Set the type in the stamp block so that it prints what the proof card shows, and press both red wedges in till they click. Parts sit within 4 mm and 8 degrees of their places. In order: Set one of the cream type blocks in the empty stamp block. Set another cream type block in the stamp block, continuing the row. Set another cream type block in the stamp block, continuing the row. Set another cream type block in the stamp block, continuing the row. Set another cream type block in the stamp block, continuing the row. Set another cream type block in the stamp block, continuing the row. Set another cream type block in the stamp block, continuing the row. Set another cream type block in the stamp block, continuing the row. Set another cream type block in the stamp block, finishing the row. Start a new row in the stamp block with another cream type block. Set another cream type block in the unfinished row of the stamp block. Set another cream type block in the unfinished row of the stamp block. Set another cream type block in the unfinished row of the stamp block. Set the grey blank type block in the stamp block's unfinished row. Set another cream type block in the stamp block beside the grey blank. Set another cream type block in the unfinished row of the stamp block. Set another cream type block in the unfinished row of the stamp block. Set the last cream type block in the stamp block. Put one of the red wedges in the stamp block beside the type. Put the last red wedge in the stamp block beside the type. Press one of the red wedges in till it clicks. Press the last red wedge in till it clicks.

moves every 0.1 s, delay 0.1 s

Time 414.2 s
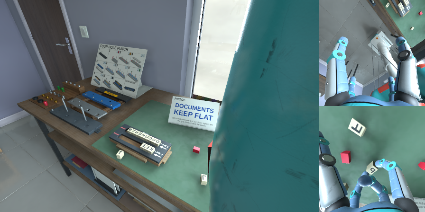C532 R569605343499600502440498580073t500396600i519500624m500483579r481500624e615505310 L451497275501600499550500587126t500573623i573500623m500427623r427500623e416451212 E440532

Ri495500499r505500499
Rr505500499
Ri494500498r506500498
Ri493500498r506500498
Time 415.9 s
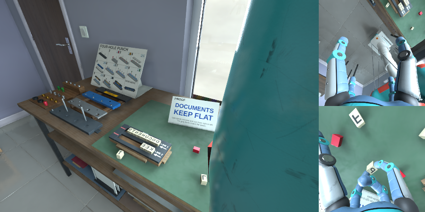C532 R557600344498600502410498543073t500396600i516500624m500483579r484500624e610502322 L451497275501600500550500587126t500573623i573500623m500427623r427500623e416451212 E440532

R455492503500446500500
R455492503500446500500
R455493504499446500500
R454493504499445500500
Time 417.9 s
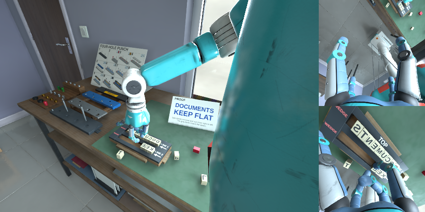C532 R481595348499600499586501448073t500396600i513500623m500483579r487500623e548510352 L451497275501600499550500587126t500573623i573500623m500427623r427500623e416451212 E440532

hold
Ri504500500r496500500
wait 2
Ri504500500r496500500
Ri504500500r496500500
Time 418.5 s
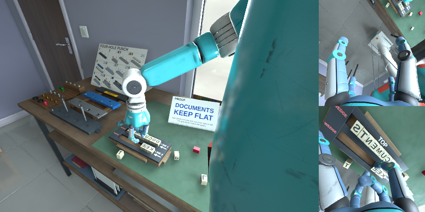C532 R481595348499600499585501448073t500396600i516500623m500483579r484500623e548510352 L451497275501600499550500587126t500573623i573500623m500427623r427500623e416451212 E440532

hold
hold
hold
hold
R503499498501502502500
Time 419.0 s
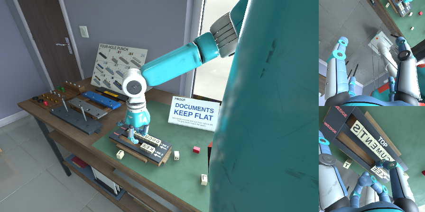C532 R481595348499600499585501448073t500396600i520500623m500483579r480500623e548510352 L451497275501600499550500587126t500573623i573500623m500427623r427500623e416451212 E440532

R508499496503506504500
R516500492507513509500e529503496
R524500488511520514500e541506491
R529501483515525516500e546512484
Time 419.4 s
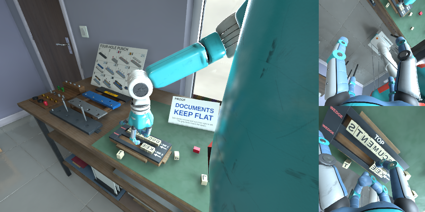C532 R484595346492600505580509440073t500396600i520500623m500483579r480500623e554510351 L451497275501600499550500587126t500573623i573500623m500427623r427500623e416451212 E440532

R531501482518527516500e543519477
R531501481521528515500e538529468
R530501482523529514500
R530502482524529511500
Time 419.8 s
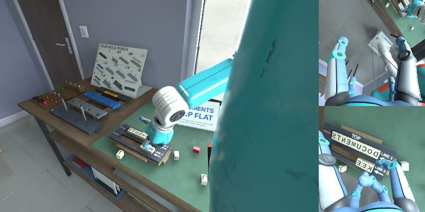C532 R497596340479591535547541422073t500396600i520500623m500483579r480500623e572518342 L451497275501600499550500587126t500573623i573500623m500427623r427500623e416451212 E440532

R529502483524529508500
R526503484524527505500
R523503486522523503500
R516502490515516501500
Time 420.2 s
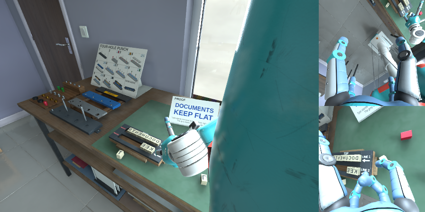C532 R510597334492571570508570429073t500396600i520500623m500483579r480500623e578534323 L451497275501600499550500587126t500573623i573500623m500427623r427500623e416451212 E440532

R509500495509509500500
R504500498
R502500499501501500500
hold
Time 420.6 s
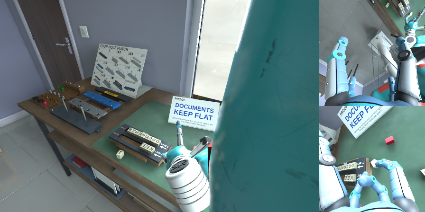C532 R516598331504560580496580441073t500396600i520500623m500483579r480500623e576539315 L451497275501600499550500587126t500573623i573500623m500427623r427500623e416451212 E440532

hold
R500502505500499500500
R500505509
R501508511500498500500
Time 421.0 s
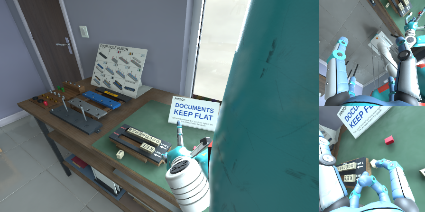C532 R516598332504560580496580441073t500396600i520500623m500483579r480500623e576539315 L451497275501600500550500587126t500573623i573500623m500427623r427500623e416451212 E440532

R501511511
R501511508
R500510504500499500500
R500507501
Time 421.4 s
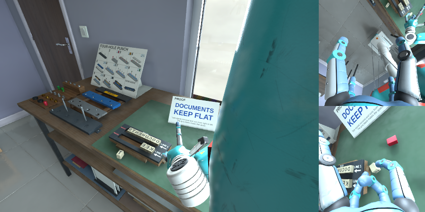C532 R516603336502560580497580441073t500396600i520500623m500483579r480500623e576539317 L451497275501600499550500587126t500573623i573500623m500427623r427500623e416451212 E440532

R500504500
hold
hold
hold
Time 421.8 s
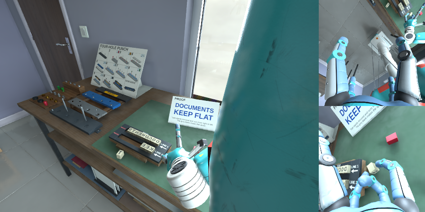C532 R516606337502559580498580441073t500396600i520500623m500483579r480500623e575539316 L451497275501600499550500587126t500573623i573500623m500427623r427500623e416451212 E440532

Ri496500501r504500501
hold
hold
Ri496500500r504500500
Ri496500500r504500500
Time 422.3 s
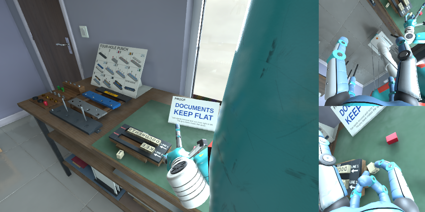C532 R516606336502560580498580440073t500396600i517500624m500483579r483500624e575539316 L451497275501600499550500587126t500573623i573500623m500427623r427500623e416451212 E440532

Ri496500500r504500500
Ri496500500r504500500
Ri495500499r505500499
Ri494500498r506500498
Ri493500497r507500497
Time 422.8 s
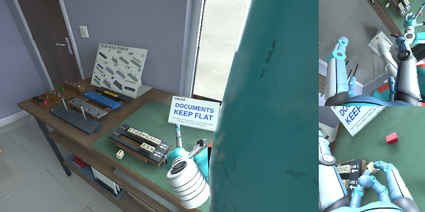C532 R516606336502560580498580440073t500396600i513500625m500483579r487500625e575539316 L451497275501600499550500587126t500573623i573500623m500427623r427500623e416451212 E440532

Ri492500497r508500497
Ri492500496r508500496
hold
R501494500497500500500
R502488501493500500500
R503487502485501500500
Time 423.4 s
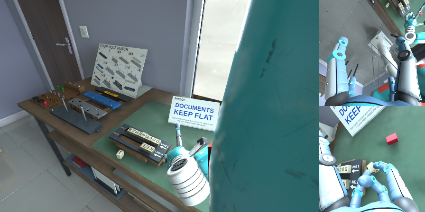C532 R516604336502562578498578438073t500396600i513500624m500483579r487500624e576539317 L451497275501600499550500587126t500573623i573500623m500427623r427500623e416451212 E440532

R504490503477501501500
R505493504472501501500
R505495504469501501500
R505497504467500501500
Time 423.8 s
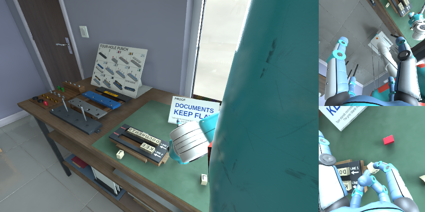C532 R517601338501585553496553415073t500396600i513500624m500483579r487500624e582531324 L451497275501600499550500587126t500573623i573500623m500427623r427500623e416451212 E440532

R505498504467500501500
R505499504467501501500
R505500504467501501500
R505500504469501501500
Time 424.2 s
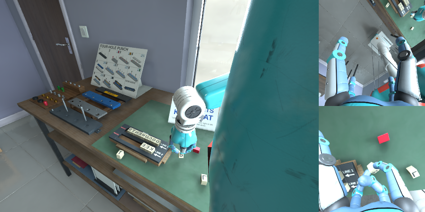C532 R519601339499600508495508400073t500396600i513500624m500483579r487500624e585518335 L451497275501600500550500587126t500573623i573500623m500427623r427500623e416451212 E440532

R504500503473501501500e495493508
R503500501481501501500
R501500499489501501500
R501502499
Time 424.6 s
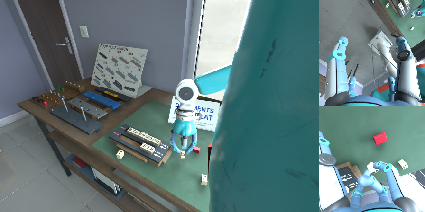C532 R520602339497597475495474403073t500396600i513500624m500483579r487500624e584514339 L451497275501600499550500587126t500573623i573500623m500427623r427500623e416451212 E440532

R501505499499500500500
R501506499
hold
R501501500
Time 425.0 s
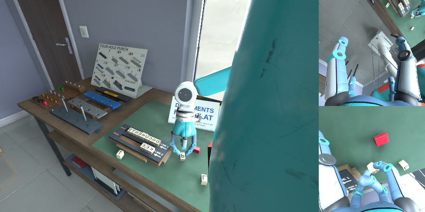C532 R520604339496596472495472404073t500396600i513500624m500483579r487500624e583515339 L451497275501600499550500587126t500573623i573500623m500427623r427500623e416451212 E440532

hold
R500499499
hold
hold
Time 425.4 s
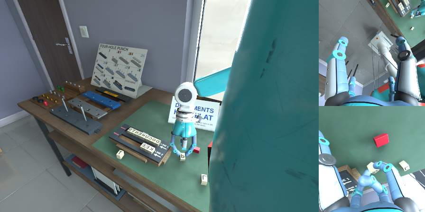C532 R520604339496596473494472404073t500396600i513500624m500483579r487500624e582515339 L451497275501600499550500587126t500573623i573500623m500427623r427500623e416451212 E440532

R501500500
hold
R500500499
R500499499
hold
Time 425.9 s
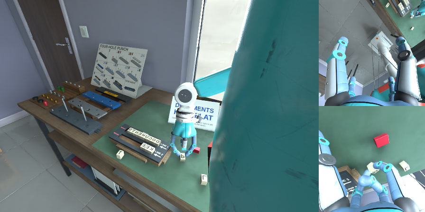C532 R520605339496596472494472404073t500396600i513500624m500483579r487500624e582516339 L451497275501600499550500587126t500573623i573500623m500427623r427500623e416451212 E440532

hold
hold
R500500500
hold
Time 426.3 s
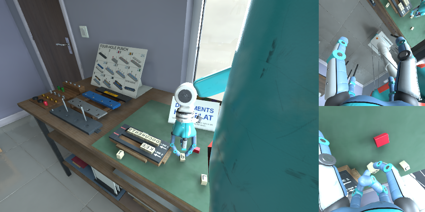C532 R520605339496596473494472404073t500396600i513500624m500483579r487500624e582516339 L451497275501600499550500587126t500573623i573500623m500427623r427500623e416451212 E440532

hold
hold
Ri504500500r496500500
hold
hold
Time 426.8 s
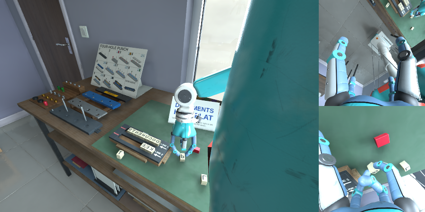C532 R520605339496596473494472404073t500396600i514500624m500483579r486500624e582516339 L451497275501600499550500587126t500573623i573500623m500427623r427500623e416451212 E440532

Ri504500500r496500500
Rr496500500
Ri504500500
Rr496500500
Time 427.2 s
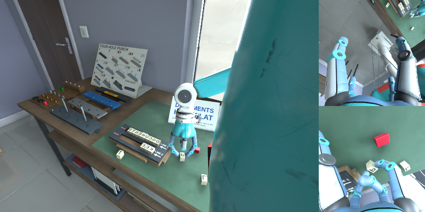C532 R520605339496596473494472404073t500396600i518500624m500483579r482500624e582516339 L451497275501600499550500587126t500573623i573500623m500427623r427500623e416451212 E440532

Ri504500500
Rr496500500
Ri503500499r497500499
Rr498500499
hold
R501498499500501500500
R501492499500505500500
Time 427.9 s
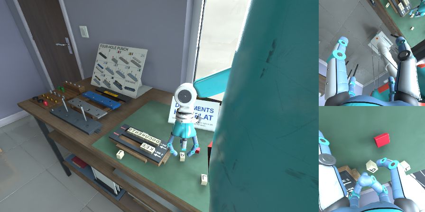C532 R520605339496596473494472404073t500396600i523500623m500483579r477500623e582516339 L451497275501600499550500587126t500573623i573500623m500427623r427500623e416451212 E440532

R501487499502512500500
R501486499505525499500
R502489498506537498500
R501492498507544496500
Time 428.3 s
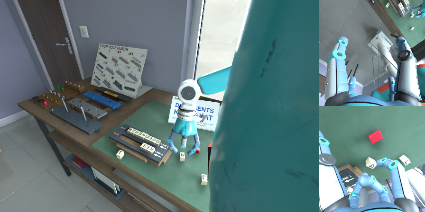C532 R520601339492597477476475406073t500396600i523500623m500483579r477500623e586513338 L451497275501600499550500587126t500573623i573500623m500427623r427500623e416451212 E440532

R500494497507547495500e514512479
R500495498506549494500e510519476
R500497498505549493500e504522476
R500498498504547492500
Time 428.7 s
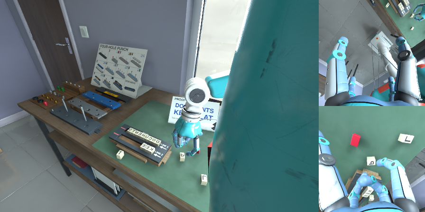C532 R520599339488599492420486441073t500396600i523500623m500483579r477500623e592518330 L451498275501600499550500587126t500573623i573500623m500427623r427500623e416451212 E440532

R499498499503543493500
R499499499501532495500
R499499499500519497500
R500499500500508498500
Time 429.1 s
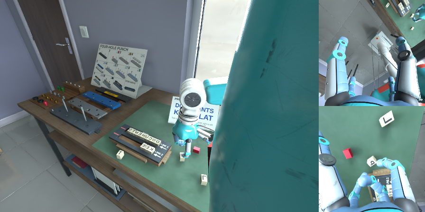C532 R521598339496600500400496497073t500396600i523500623m500483579r477500623e591526322 L451498275501600499550500587126t500573623i573500623m500427623r427500623e416451212 E440532

hold
R501499499500500500500
hold
hold
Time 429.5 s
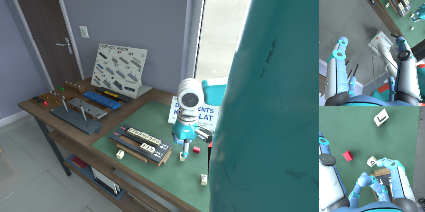C532 R521598339498600500400498505073t500396600i523500623m500483579r477500623e590527322 L451498275501600499550500587126t500573623i573500623m500427623r427500623e416451212 E440532

R500503500
R501508499
R501512499
R501514499
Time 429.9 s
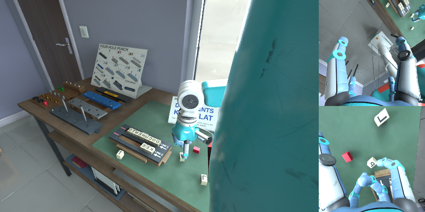C532 R521600338498600500400498505073t500396600i523500623m500483579r477500623e590528321 L451498275501600499550500587126t500573623i573500623m500427623r427500623e416451212 E440532

R501511499
R501507499
R500503500
hold
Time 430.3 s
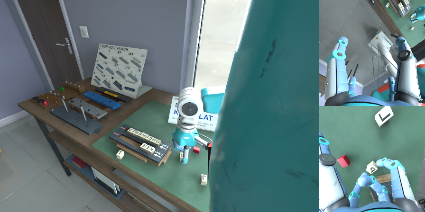C532 R521605338498600500400498505073t500396600i523500623m500483579r477500623e589529320 L451498275501600499550500587126t500573623i573500623m500427623r427500623e416451212 E440532

hold
hold
Ri496500501r504500501
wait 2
Ri496500500r504500500
